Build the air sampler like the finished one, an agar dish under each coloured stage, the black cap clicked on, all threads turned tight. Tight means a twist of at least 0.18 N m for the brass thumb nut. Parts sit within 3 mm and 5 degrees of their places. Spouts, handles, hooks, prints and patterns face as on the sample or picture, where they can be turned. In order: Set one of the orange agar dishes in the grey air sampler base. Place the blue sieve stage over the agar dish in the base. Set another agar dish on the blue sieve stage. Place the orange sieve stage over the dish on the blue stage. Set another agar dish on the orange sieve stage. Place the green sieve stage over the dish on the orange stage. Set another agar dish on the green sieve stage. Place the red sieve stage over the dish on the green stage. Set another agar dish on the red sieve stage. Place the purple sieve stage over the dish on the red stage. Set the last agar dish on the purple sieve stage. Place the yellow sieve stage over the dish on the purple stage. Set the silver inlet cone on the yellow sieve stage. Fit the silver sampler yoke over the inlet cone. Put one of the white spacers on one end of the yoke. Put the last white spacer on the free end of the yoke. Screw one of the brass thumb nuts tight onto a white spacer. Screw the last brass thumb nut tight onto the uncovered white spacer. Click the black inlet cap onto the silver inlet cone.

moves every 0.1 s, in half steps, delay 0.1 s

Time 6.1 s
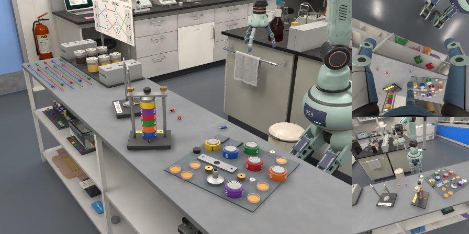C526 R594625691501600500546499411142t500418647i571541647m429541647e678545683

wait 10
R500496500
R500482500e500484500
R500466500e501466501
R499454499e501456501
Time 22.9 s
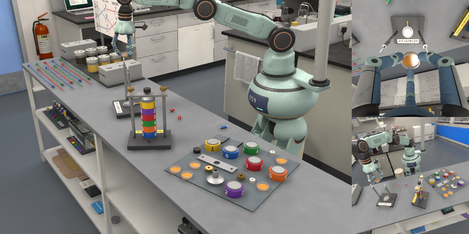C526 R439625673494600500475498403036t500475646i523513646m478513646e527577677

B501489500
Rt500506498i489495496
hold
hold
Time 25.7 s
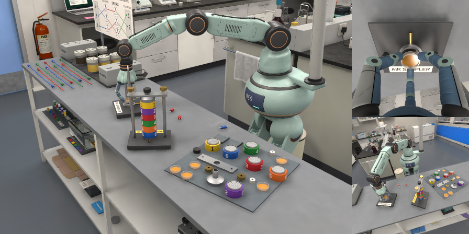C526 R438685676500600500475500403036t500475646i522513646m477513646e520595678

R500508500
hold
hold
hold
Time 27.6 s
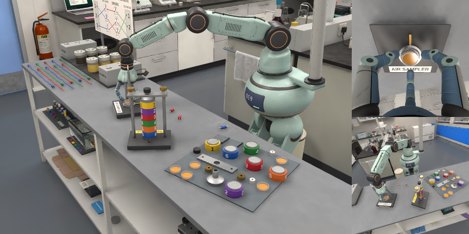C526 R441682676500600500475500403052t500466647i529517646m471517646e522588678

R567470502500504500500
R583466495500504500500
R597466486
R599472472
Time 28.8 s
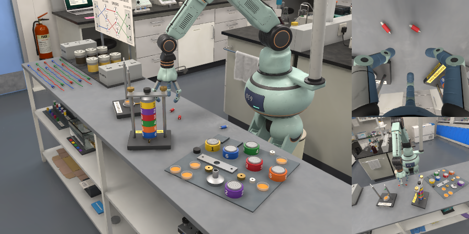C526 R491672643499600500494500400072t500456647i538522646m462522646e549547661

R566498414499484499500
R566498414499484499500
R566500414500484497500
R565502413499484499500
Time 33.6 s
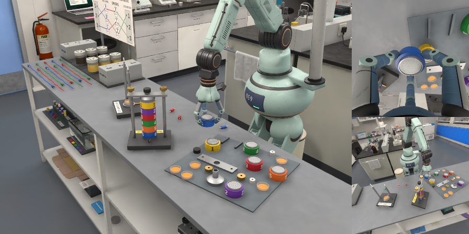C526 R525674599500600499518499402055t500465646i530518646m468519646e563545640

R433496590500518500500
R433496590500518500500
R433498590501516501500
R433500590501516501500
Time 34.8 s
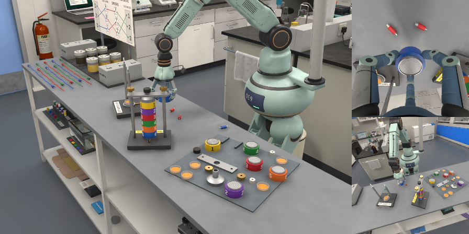C526 R481673658501600499477499403055t500465646i530518646m468519646e542552669

R419504572501514501500
R409506557501510501500
R398510539
R393512527
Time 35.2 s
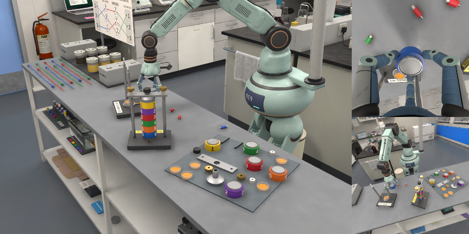C526 R462674673500600500467500406055t500465646i530518646m468519646e532565676

R401512512
R415512503501498501500
R439512501
R462508500500498503500
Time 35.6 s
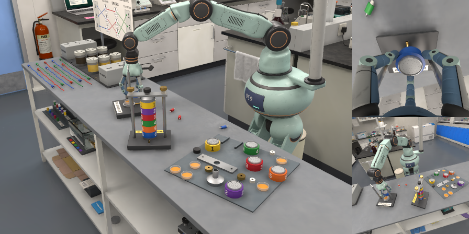C526 R442677676501600500468501405055t500465646i530518646m468519646e523586678

R480502498
hold
hold
hold
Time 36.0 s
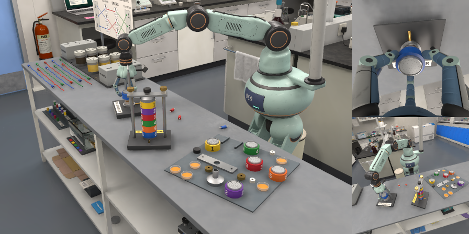C526 R439678676500600500469500405055t500465646i530518646m468519646e522590678

hold
R500514500500498500500
R500528500
R500530500
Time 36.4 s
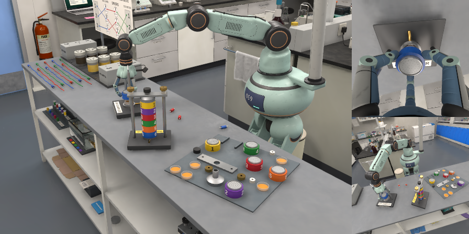C526 R439680676500600500469500405055t500465646i530518646m468519646e521591678

R500524500
R501518499
R501514499
R500512500
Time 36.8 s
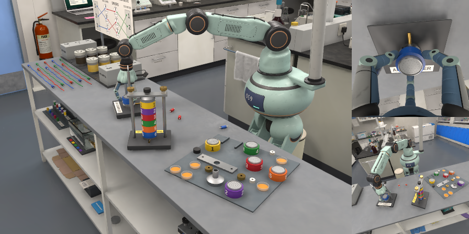C526 R439685675500600500469500405055t500465646i530518646m468519646e521594678

R500510500
hold
R500500500
hold
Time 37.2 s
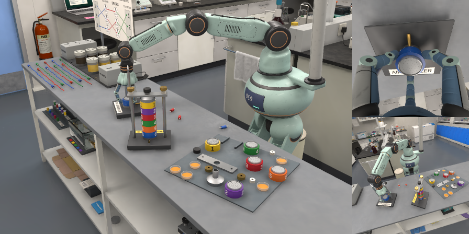C526 R439686675500600500469500405055t500465646i530518646m468519646e520595678

hold
Rt500508498i491494497m511494497
Rt500503499i497498499m504498499
Rt500499500i501501500m499500500
Rt500497500i502502500m497501500
Rt500495500i504503500m496502500
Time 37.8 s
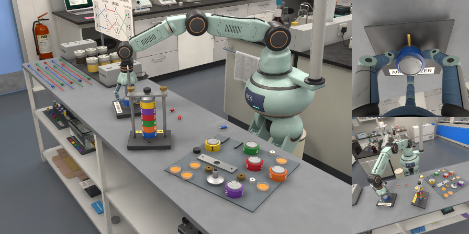C526 R439686675500600500469500405058t500464646i531518646m467519646e520595678

R500502500i503502500
Rt500497500i503501500
Rt500498500i502501500
R500498500t500497500i503502500m498501500
R500496500t500497500
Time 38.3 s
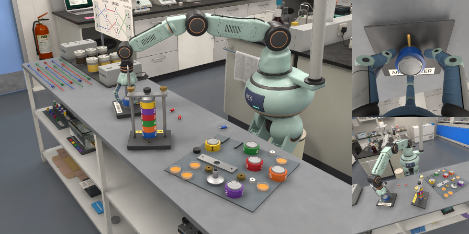C526 R439687675500600500469500405066t500459646i535520646m464521646e520595678

R500490500i502501500
R500482500
R500476500
R507476501
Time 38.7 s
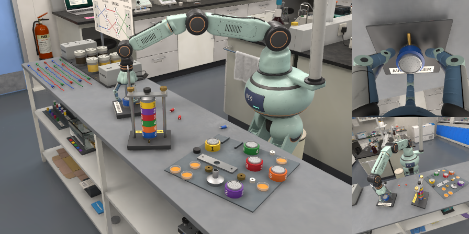C526 R439684675500600500469500405071t500456646i537522646m462522646e521592678

R516476501
R533474500500502500500
R550470500500506500500
R571464494500508500500
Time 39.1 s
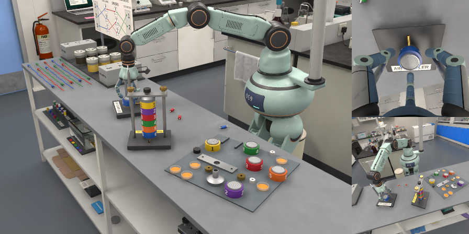C526 R444678676500600500468500405071t500456646i537522646m462522646e525579677

R587460491499508499500
R597460484499506499500
R600466475500506497500
R596474464
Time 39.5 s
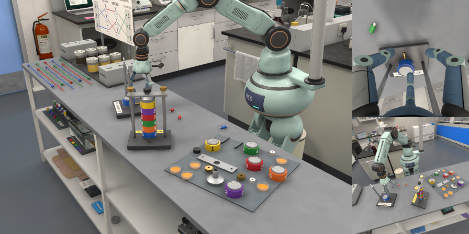C526 R463670673499600500463499407071t500456646i537522646m462522646e537557675

R593482453t500505500i496498500m504498500
R588492437
R581500428t500505500
R575506422500498500500t500505500i496498500m504498500
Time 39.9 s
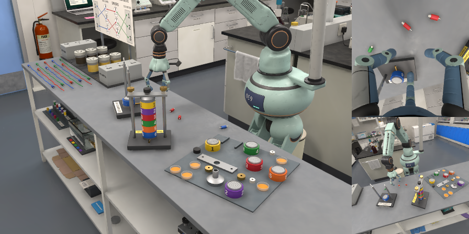C526 R483667661500600500462500407064t500460646i534520646m465520646e548546669

R572510419499496499500t500505500i496498500
R572510419499496499500i497498500m503498500
R573508421t500501500i500499500m501499500
R575504425499498499500t500504499i495497499m505497499
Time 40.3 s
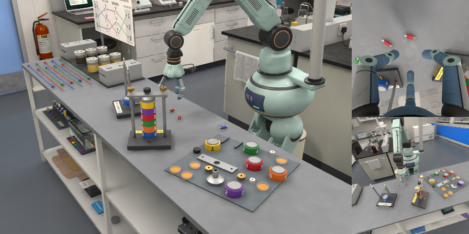C526 R499669644499600500464500407055t500465646i531518646m469518646e555541661

R578502428t500501500i499499500m502499500
R578500428499498499500t500504499i496497499m504498499
R579500426t500499501i501500501m500500501
R578502425499498499500m499500501
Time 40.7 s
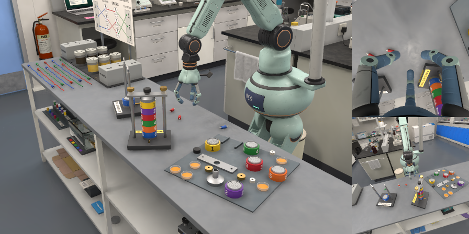C526 R516669628499600500465500406049t500468646i528516646m472517645e564538654

R578504425
R578506425499498499500t500499500
R576506423
R578506425499498499500
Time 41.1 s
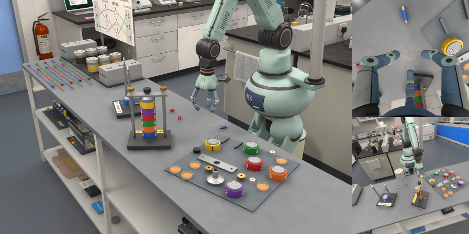C526 R533670611499600500467500406052t500466647i530517647m470517647e571538646

R576506426
R576504426
R579502426500498497500
R579500426
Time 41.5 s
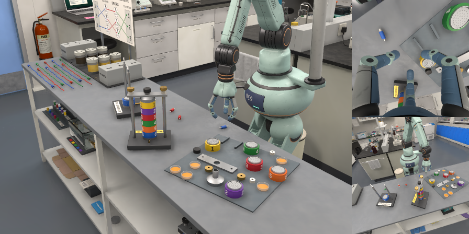C526 R550671595499600500467500406052t500466647i530517647m470517647e578539637

R578502425499498499500
R576510426
R576516426
R575524428
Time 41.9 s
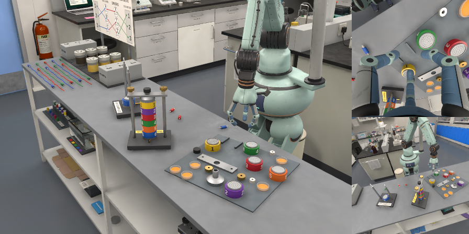C526 R565672581500600500468500405052t500466647i530517647m470517647e584541630

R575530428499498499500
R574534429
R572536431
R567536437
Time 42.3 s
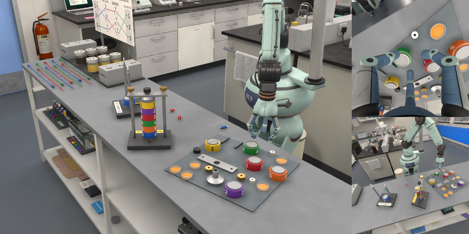C526 R583679563500600501469501405052t500466647i530517647m470517647e593551615

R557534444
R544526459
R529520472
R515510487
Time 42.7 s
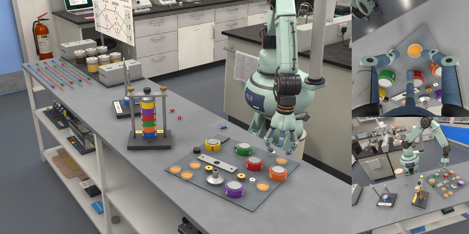C526 R595686552500600501469500405052t500466647i530517647m470517647e598559608

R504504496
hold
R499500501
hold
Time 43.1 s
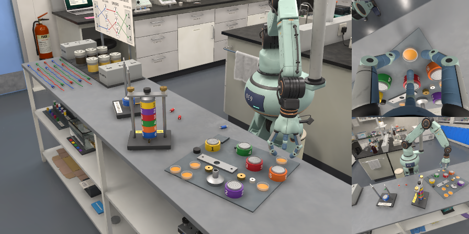C526 R596687551500600500469500405052t500466647i530517647m470517647e599559608

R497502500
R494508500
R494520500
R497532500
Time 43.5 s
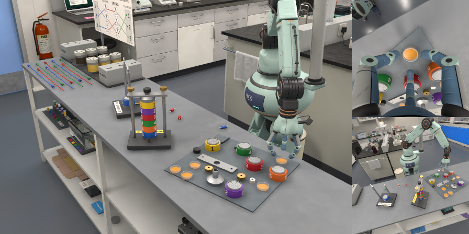C526 R595689551500600500469500405052t500466647i530517647m470517647e598560607

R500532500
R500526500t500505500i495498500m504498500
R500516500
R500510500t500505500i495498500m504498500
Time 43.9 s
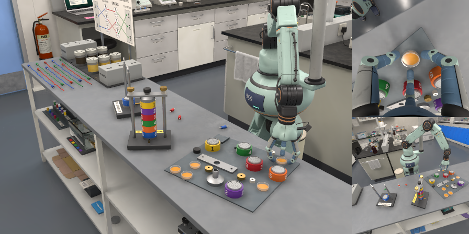C526 R595695551500600500469500405046t500470647i527515647m473516647e598564605

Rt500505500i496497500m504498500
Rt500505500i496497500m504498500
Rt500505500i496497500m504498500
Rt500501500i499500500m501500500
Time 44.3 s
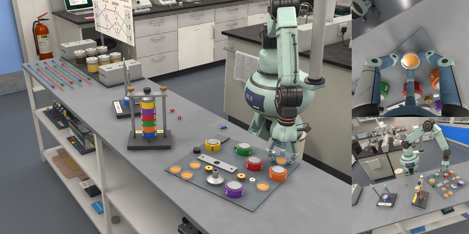C526 R595695551500600500469500405038t500474647i523513647m476514647e598564604

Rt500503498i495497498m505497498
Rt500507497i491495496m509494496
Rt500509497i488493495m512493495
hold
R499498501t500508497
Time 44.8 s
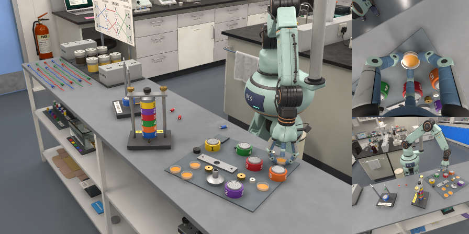C526 R595695551500600500469500405035t500475646i522513646m477513646e598564604

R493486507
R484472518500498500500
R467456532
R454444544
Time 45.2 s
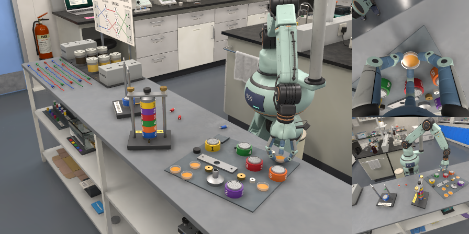C526 R592691554500600500470500405035t500475646i522513646m477513646e595559609

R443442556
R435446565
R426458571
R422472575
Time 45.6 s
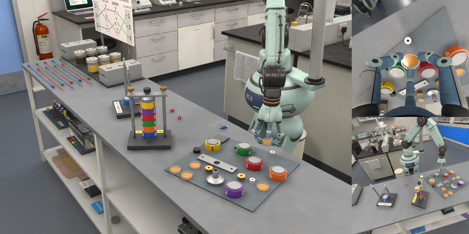C526 R579679567500600499470499405035t500475646i522513646m477513646e588547621

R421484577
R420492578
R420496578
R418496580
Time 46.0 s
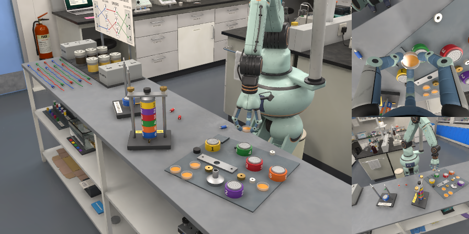C526 R564676581501600499470499405035t500475646i522513646m477513646e582543629

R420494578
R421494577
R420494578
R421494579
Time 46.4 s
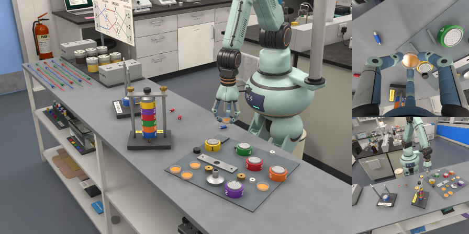C526 R544674601501600499470499405035t500475646i522513646m477513646e572540641

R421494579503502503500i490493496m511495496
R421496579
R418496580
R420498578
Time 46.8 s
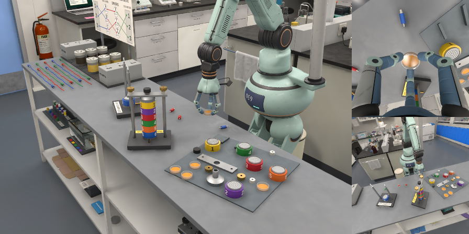C526 R529673616500600500469500405035t500475646i522513646m477513646e566539648

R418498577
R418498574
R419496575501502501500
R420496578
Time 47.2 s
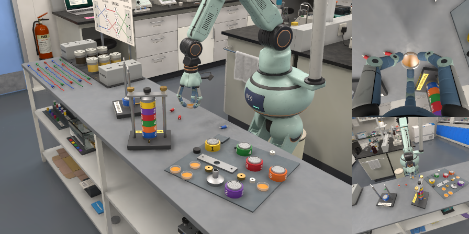C526 R509673635501600499469500405035t500475646i522513646m477514646e556542658

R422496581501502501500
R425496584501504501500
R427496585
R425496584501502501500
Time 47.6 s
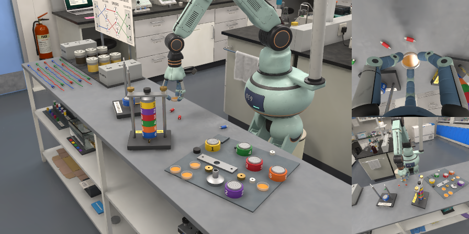C526 R492672653501600499467500406035t500475646i522513646m477514646e548546667

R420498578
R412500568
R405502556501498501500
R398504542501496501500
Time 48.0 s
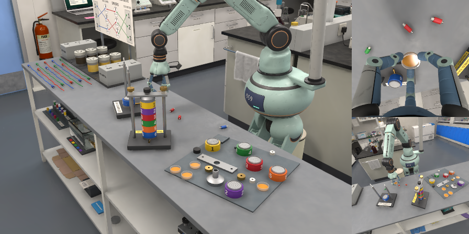C526 R474671669501600500467500406035t500475646i522513646m477514646e539555674

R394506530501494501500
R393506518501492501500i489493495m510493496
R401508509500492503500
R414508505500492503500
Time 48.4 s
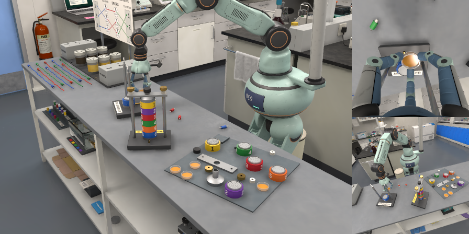C526 R451672675501600500472500404035t500475646i522513646m477513646e527574677

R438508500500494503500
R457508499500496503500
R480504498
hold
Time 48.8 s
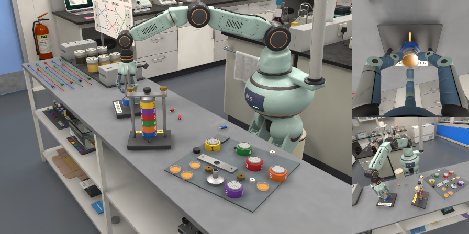C526 R439674676500600500476500403035t500475646i522512646m477513646e522588678

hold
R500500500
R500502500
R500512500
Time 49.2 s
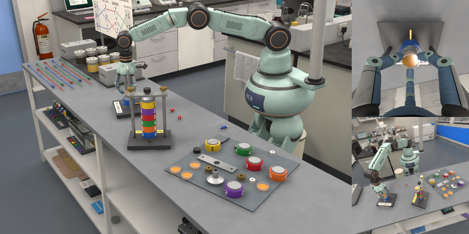C526 R439674676500600500476500403035t500475646i522512646m477513646e522587678

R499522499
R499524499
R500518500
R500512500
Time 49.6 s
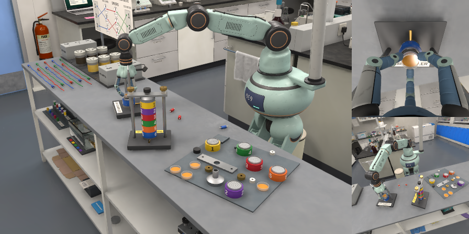C526 R438678675500600500476500403035t500475646i522512646m477513646e521590678

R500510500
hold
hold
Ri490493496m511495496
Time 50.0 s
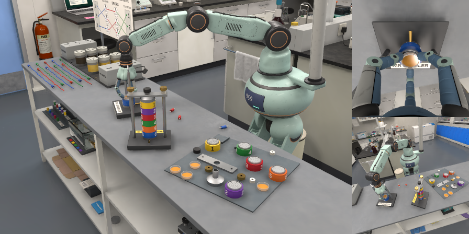C526 R438680675500600500476500403035t500475646i522512646m477513646e521591678

hold
Rt500506498i493495497m508496497
Rt500502499i497498499m503498499
Rt500499500i501501500m499500500
Rt500497500i503502500m497501500
